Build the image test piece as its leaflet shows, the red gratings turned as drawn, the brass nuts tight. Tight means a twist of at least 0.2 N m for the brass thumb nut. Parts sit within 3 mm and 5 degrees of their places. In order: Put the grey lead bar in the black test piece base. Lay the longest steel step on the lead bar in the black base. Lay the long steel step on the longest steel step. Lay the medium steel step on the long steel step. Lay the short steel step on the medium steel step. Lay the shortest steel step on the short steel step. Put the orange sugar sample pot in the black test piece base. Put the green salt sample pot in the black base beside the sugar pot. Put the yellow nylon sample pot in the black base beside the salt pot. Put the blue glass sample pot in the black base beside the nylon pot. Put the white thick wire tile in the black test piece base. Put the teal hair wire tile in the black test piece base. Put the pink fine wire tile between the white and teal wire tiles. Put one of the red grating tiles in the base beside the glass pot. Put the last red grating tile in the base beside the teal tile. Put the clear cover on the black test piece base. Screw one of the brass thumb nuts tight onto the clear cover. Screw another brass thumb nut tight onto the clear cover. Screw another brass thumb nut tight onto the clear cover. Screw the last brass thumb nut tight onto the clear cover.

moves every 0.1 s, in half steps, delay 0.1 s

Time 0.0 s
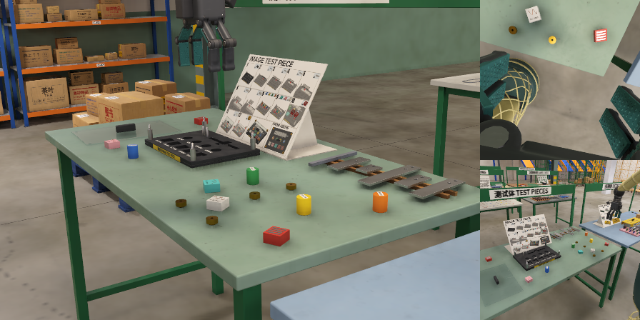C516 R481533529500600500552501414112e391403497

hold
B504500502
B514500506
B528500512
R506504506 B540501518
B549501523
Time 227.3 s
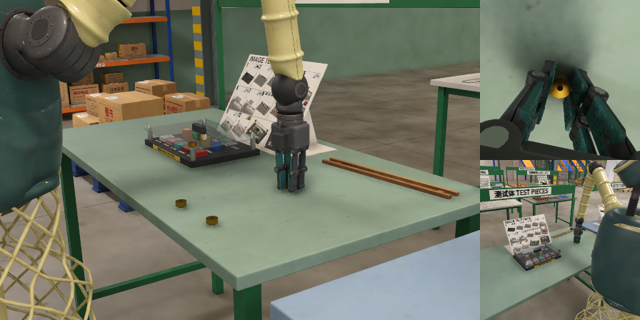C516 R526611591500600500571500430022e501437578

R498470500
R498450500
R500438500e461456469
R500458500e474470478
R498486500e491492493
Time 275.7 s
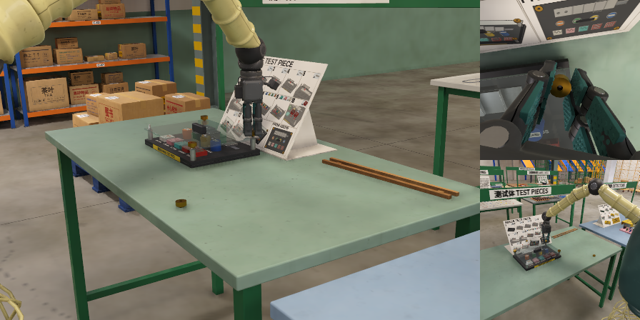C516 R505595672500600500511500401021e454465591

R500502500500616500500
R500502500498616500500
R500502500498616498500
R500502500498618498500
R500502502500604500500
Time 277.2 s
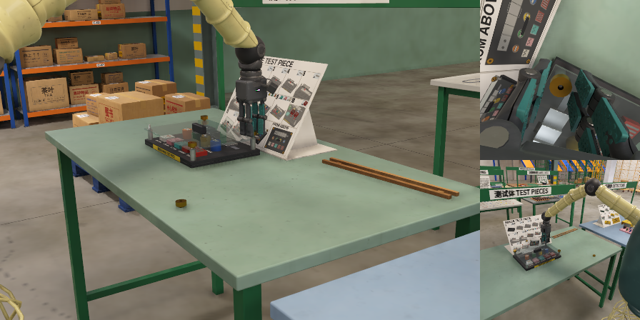C516 R505595672500600500433500426033e445465598

R498500500500384500500
R498498500500384500500
R500500500500382502500e555514456
R500500500500384502500
R502500500500384500500
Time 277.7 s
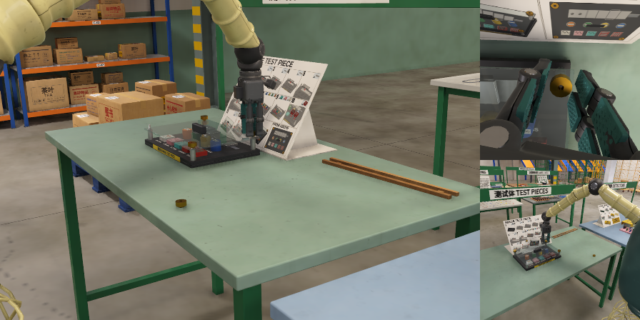C516 R505595672500600500539500408033e459467587

R498500500500384500500e545522462
R498500500500384500500
R500500498500386500500
R500500500500386500500e540528467
R498500502500388500500
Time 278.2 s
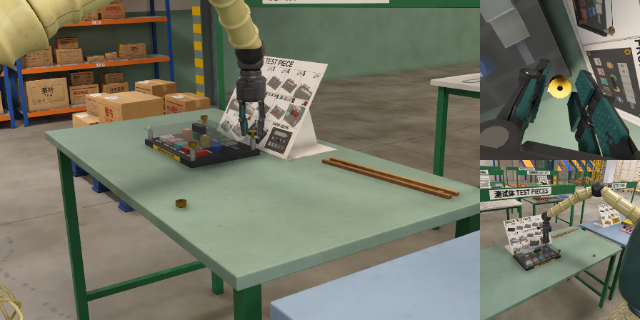C516 R505595672500600500600500494033e470472578

R500500500500388500500
R500500500500390500500
R498500500500392502500e530532474
R498502498500394502500
R500500500500394500500
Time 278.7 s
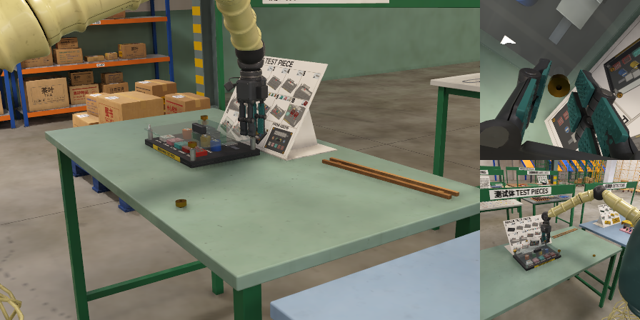C516 R505595672500600500562500578033e479480570

R500500500500394500500e523530480
R498500502500394500500e528542474
R500500500500394500500
R500502498500416500467
R498500500500458500500
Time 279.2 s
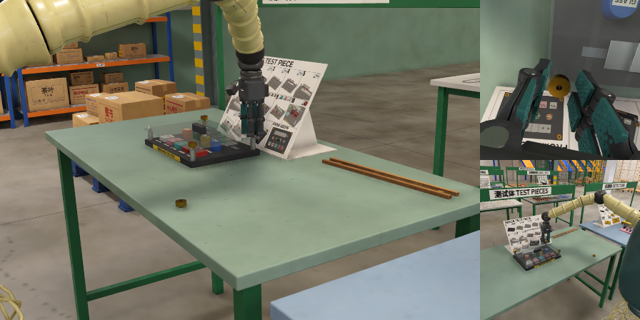C516 R505596672500600500456500590033e486489564

R496500502500510500500
R500500502500562500500
R500500502500596500500
R500500502500606500500
R500500500500608500500
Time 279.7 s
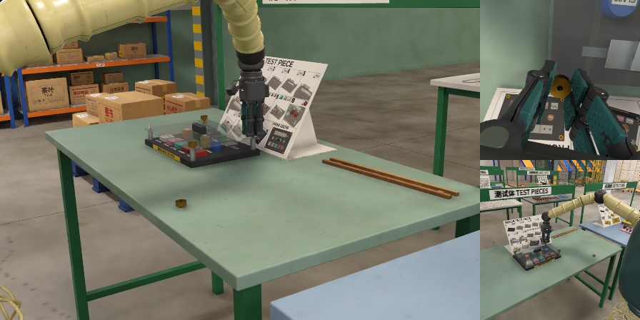C516 R505596672500600500467500594021e484487566

R500500500500608498500
R500500500500608498500e477472520
R500500502500608498500
R500500502500612500500
R500500502500612500500
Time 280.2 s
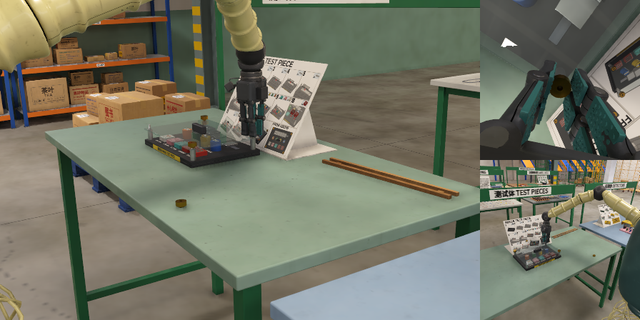C516 R505596672500600500564500577021e478479571

R500500502498610498500e468474529
R500500502498612498500
R500500502500616500500
R500500502500616498500
R500500502500616498500
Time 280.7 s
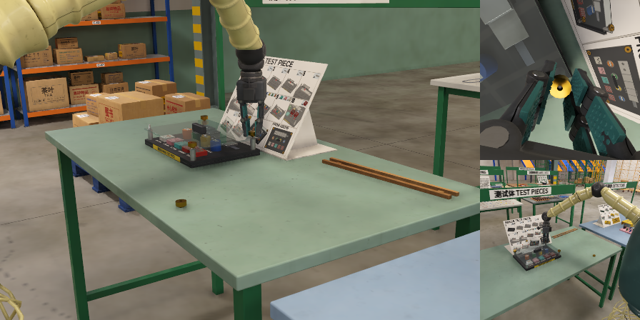C516 R505596672499600500595501469021e469472579

R500500502500616498500e457480536
R500500502500618498500
R500500502500618500500
R500500502500618500500
R500500502500616498500
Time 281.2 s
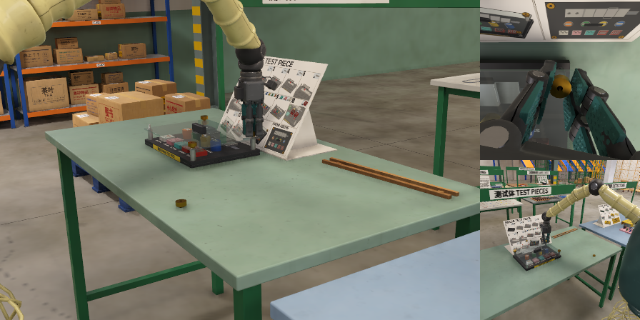C516 R505596672500600500514500401021e456466589

R500500502498616498500e449496540
R500500502498618500500
R500500502500616500500
R500500502500618498500
R498500502500618498500
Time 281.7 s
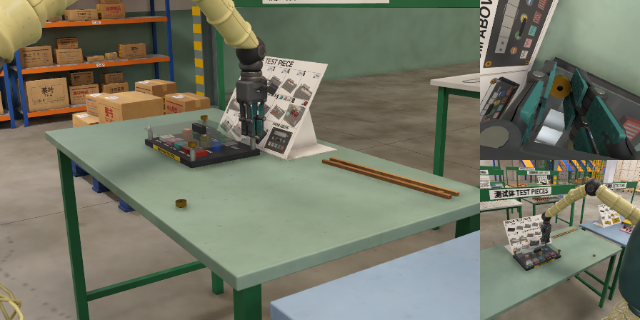C516 R505596672499600500417500444021e443465600

R498500502500586498500
R500500502498536498500
R500500502500508500500
hold
R500500502500498500515
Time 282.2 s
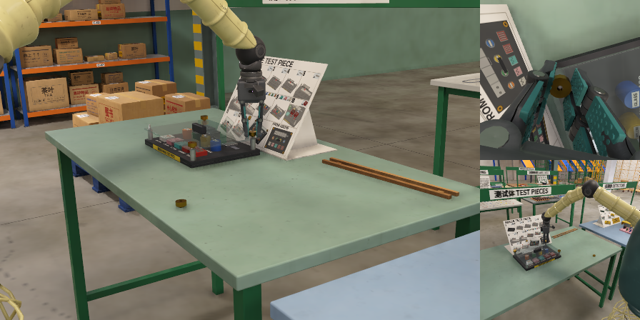C516 R505596672500600500400500503021e435467606

R500500502500498500512
hold
R498498500500468500500
R498498498500420500500e536490471
R500498498500392500500
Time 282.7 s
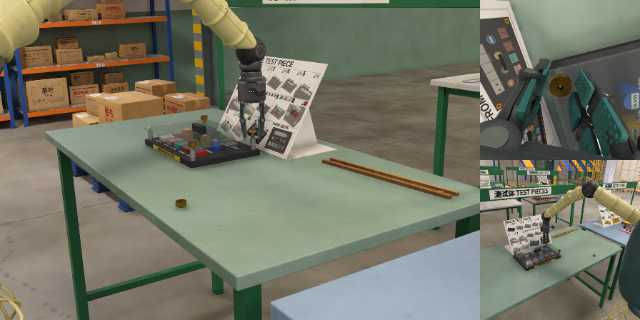C516 R505596672500600500400500493033e436467606

R502500498500384500500
R500500500500382500500
R498500500500384502500
R498498500500384502500e557504455
R500500500500384500500
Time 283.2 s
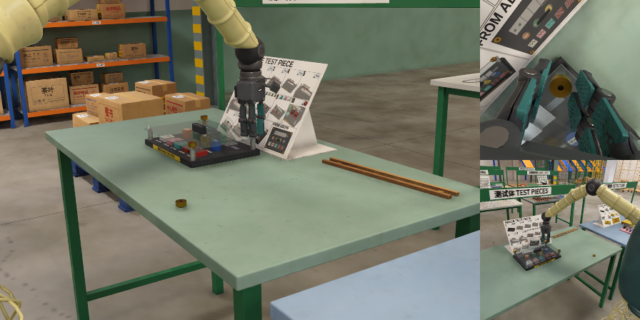C516 R505596672500600500459500409033e449465595

R500500500500384500500
R498500500500382500500
R500498500500382500500e551518458
R500500500500384502500
R500500500500384502500
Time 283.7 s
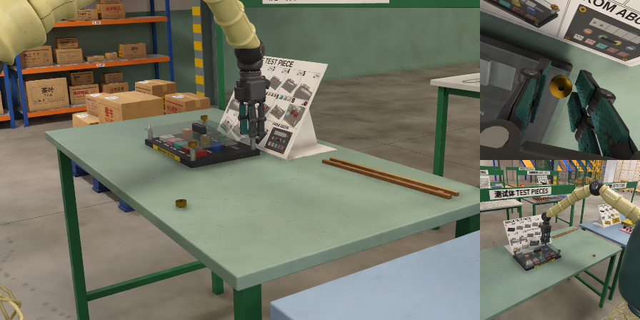C516 R505596672501600500565499424033e462468584

R500500500500384500500
R498500500500384500500
R498500500500388500500e540530467
R500500500500390500500
R500502500500390500500
